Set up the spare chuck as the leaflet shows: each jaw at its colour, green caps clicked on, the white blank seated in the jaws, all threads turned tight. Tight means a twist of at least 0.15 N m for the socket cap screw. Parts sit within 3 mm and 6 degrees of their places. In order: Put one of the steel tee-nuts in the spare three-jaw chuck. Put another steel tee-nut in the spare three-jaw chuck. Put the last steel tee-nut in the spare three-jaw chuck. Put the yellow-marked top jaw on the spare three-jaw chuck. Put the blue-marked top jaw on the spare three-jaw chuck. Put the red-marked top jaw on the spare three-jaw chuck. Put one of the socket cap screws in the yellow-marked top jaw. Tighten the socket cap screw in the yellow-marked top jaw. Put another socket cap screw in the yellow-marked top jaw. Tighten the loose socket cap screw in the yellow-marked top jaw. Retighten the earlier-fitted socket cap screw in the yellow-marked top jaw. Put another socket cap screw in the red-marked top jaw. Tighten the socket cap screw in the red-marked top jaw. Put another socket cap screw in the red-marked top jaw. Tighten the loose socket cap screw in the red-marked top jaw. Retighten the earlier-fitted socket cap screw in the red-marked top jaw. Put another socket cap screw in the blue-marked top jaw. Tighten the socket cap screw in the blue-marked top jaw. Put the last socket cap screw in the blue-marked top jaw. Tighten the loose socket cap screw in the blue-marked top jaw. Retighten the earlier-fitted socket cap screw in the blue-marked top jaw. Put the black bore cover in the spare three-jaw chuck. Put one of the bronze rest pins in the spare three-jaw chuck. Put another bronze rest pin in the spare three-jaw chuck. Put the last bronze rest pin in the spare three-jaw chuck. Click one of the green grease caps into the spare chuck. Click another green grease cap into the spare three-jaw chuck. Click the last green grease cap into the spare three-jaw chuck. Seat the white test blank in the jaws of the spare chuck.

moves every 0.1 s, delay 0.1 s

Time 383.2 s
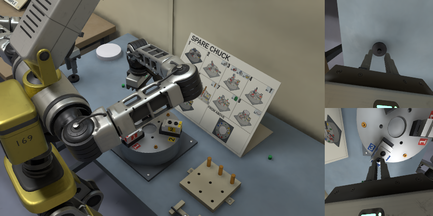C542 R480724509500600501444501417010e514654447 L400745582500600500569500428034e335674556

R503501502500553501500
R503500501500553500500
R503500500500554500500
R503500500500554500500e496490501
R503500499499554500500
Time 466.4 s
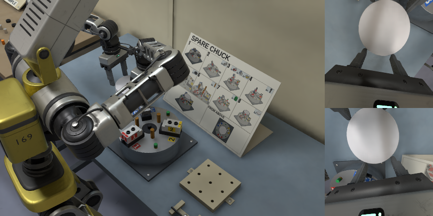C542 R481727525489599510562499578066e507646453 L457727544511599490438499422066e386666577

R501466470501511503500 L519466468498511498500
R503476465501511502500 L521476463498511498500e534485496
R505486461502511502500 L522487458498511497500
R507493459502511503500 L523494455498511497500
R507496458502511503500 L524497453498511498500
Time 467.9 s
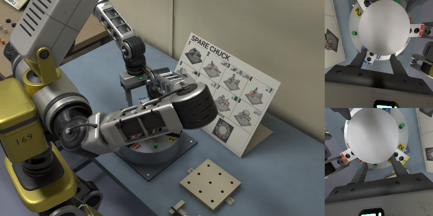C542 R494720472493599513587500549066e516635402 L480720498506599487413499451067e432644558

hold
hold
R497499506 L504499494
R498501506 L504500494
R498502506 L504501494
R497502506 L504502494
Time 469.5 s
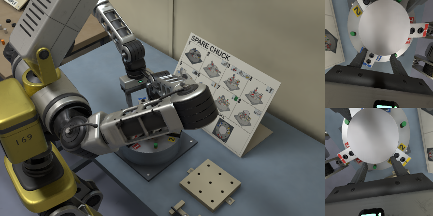C542 R495723472493599514587499549067e517636403 L480723498507599487413500452067e432644556

R502499498 L499498501
R502496496501501501540 L498495503498500499540
R502491496 L498491504
R501487498 L498487503500500500500
R501484499 L499484501
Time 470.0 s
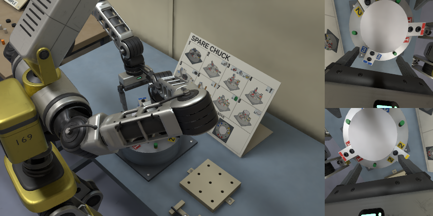C542 R495720471492598515587500549106e517637399 L479720499509598485413500452107e430643559

R501483498 L500483501
R506486493 L501486507500501501500
R514491485499500500500 L501491516501505501500
R527502472496500498500 L502501530504514502500
R538512461493500496504e500527466 L502512543508523502504
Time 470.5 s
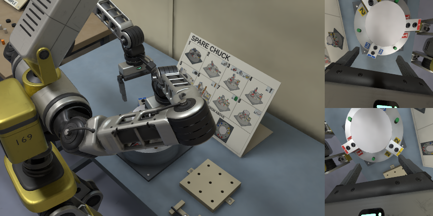C542 R500713466492599514587500549106e515636392 L480713504507599486410500457107e426641560

R543517456491500495500e501538464 L503517548509527502500
R542518456491500496500e498538469 L503517546509527502500
R534514464493500497500e495526476 L502513538507521501500
R524510474496500497500e494517482 L502510528505512500500
R512505487e497509492 L501505515503505500500
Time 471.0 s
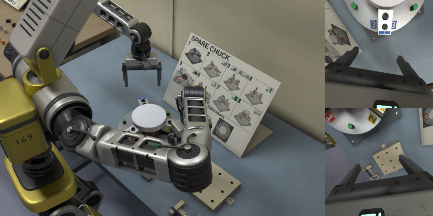C542 R520721445499600501587500549110e513652374 L481721527500600498400500499110e422647565

R504502496
hold
L500500500500500500500
hold
hold
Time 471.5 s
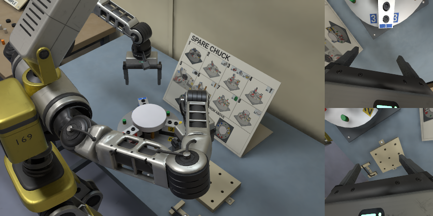C542 R522722443500600501587500549110e512655372 L481722530500600500400500502110e422647565

hold
hold
hold
hold
hold
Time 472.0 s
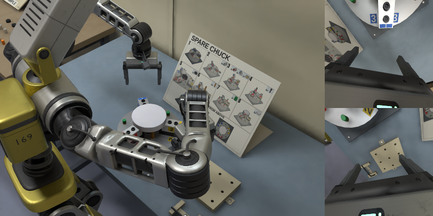C542 R522722443500600501587500549110e512655372 L481722530500600500400500501110e422647565

done
